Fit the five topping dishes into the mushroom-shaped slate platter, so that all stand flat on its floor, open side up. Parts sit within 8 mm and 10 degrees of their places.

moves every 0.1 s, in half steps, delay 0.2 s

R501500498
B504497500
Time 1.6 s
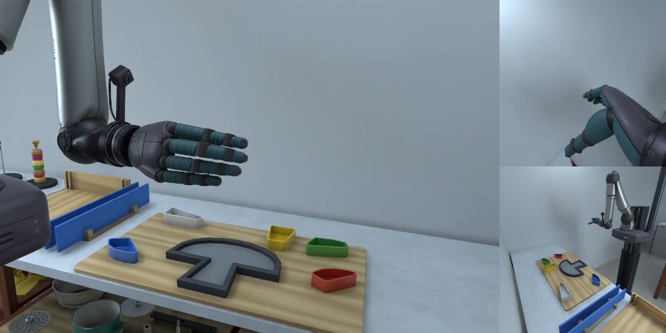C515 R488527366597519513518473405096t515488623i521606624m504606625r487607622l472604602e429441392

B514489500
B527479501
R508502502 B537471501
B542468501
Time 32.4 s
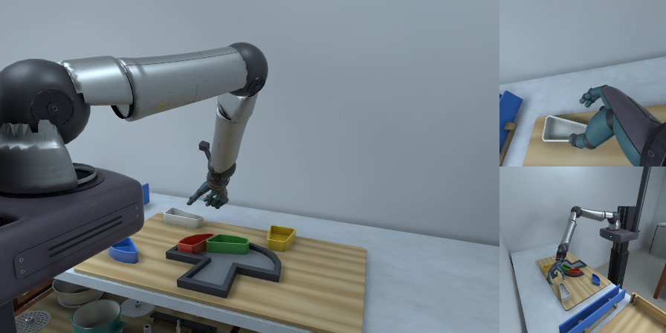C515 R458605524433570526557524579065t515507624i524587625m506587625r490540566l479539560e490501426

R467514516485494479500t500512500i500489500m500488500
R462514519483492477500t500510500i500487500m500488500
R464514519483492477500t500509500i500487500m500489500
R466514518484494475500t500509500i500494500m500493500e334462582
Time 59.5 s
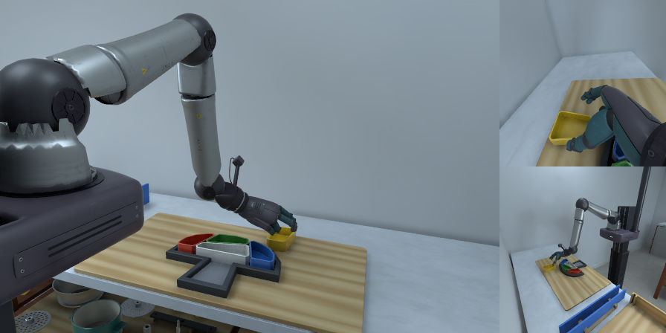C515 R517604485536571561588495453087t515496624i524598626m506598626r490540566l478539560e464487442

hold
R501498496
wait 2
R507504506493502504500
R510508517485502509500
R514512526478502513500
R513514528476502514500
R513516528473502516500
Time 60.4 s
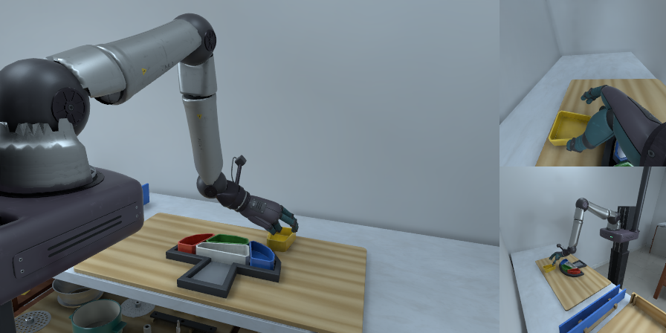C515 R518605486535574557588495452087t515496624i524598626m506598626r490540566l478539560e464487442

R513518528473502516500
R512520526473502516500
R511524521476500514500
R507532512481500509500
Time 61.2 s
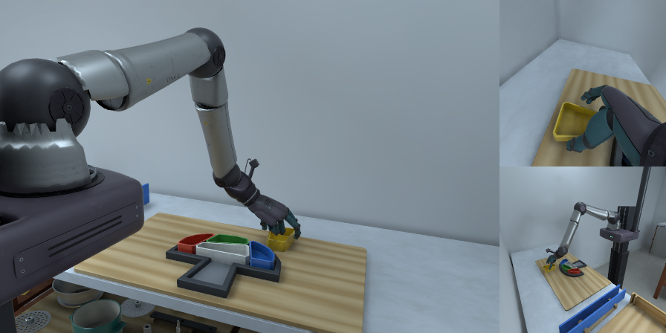C515 R521614493525590536588495452087t515496624i524598626m506598626r490540566l478539560e469493441

R501506498
hold
hold
hold
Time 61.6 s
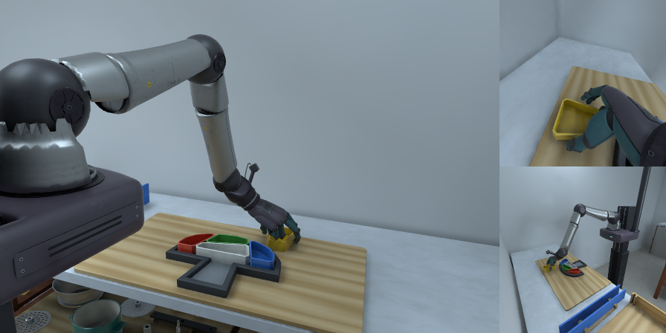C515 R521616493525590536588495452087t515496624i524598626m506598626r490540566l478539560e469497442

hold
Rt500506500i500496500m500496500
hold
Rm500496500
Rt500505500i500497500m500496500
Rt500505500i500497500m500496500
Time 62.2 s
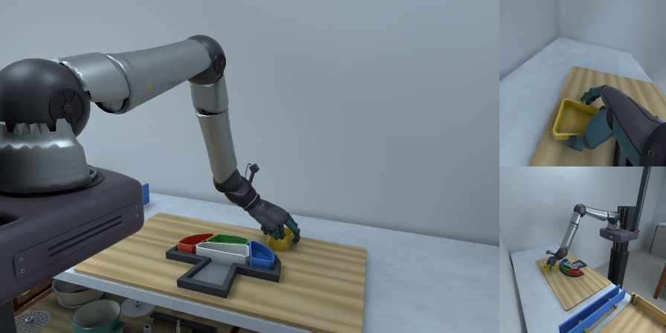C515 R521616493525590536588495452078t515501624i524594626m506595626r490540566l478539560e469497442

Rt500502500i500497500m500495500
Rt500499500i500497500m500495500
Ri500497500m500495500
Rt500499500i500497500m501500500
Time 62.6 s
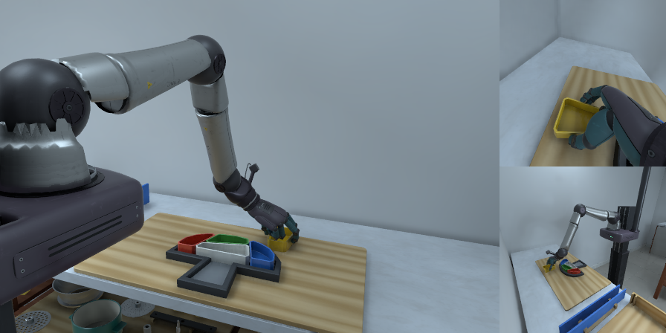C515 R521616493525590536588495452071t515504624i524591626m506590626r490540566l478539560e469497442

Ri500497500
Ri500496499
Ri500496500
Rt500505500i500501500m500498499
Rt500510500i500499500m499495499r500500498l501501498
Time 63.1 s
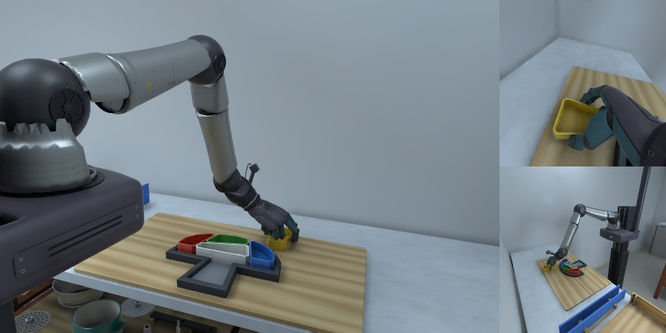C515 R521616493525590536588495452071t515502624i524586625m507589626r490540566l478539560e469497442

Rt501514500i500496500m499494499r500500497
Rl501501497
R499488498t501513500i499492500m500492500r500500497
R499472498r500500497l500500498
R499446496500498500500l500500498
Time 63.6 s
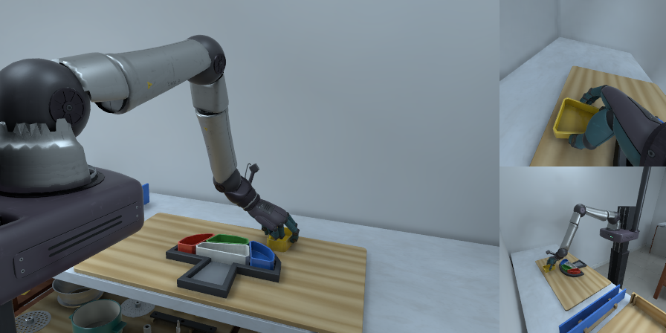C515 R521616493525590536588495452068t515505624i524587625m506588625r490540563l479540557e469497442

R498420493500492500500t500513500i500493500r500500497l500500498
R493414488500482500500
R487428480502470501500m500494499r500501497l500501498
R482452473500458500500
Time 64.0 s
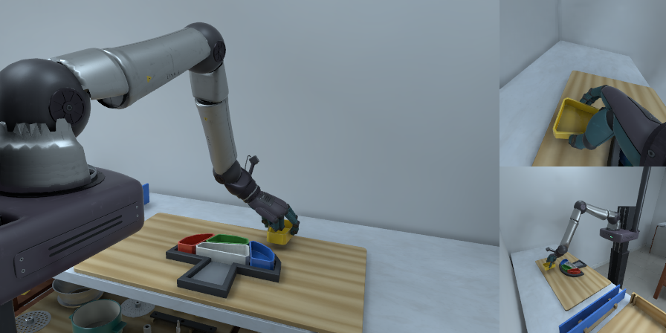C515 R520608492524590537589495454067t515505624i523587625m506587626r490540560l479540554e469491441

R480474468500452500500
R478488467500450500500r499501498l500501498
R478496465499450502500
R476500467499448502500
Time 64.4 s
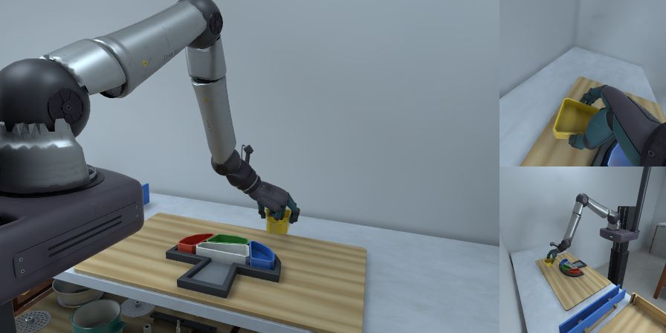C515 R517601488515590542597495478067t515505624i524586625m506587625r490541557l478541552e468477436

R478500467499448502500r500502499
R475500469500448500500
R475498469500448500500
R477496469502448501500
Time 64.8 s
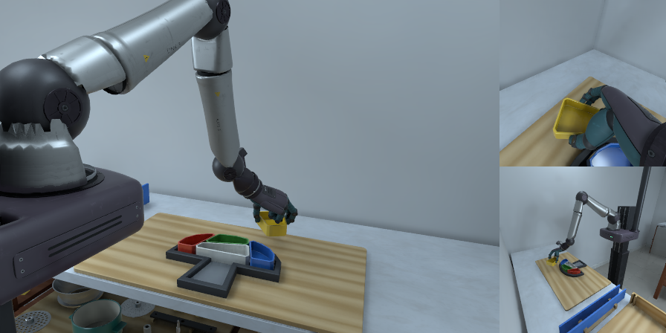C515 R514601484503590543600495502067t515505624i524586625m506587625r490543556l478542551e472475431

R477496469502448501500
R477498471502448501500
R477498471500446500500
R477498471500446500500
